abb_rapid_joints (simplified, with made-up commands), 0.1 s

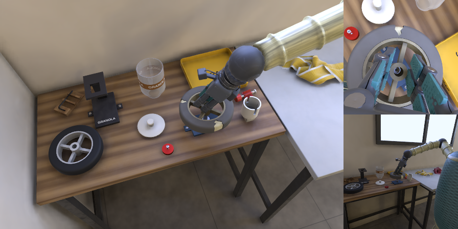R joints 134 57 48 128 85 56 55, 662 -227 929, 42 13 -90, 26 -97 -2, 31. Torso joints 520. Camera 349 189 1612, 43 -37 -82, -71 -70 -6
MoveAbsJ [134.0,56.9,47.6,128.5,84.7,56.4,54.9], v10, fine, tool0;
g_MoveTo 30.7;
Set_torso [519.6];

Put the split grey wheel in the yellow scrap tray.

MoveAbsJ [136.5,58.2,48.0,126.3,87.8,58.6,52.4], v300, fine, tool0;
g_MoveTo 0.0;
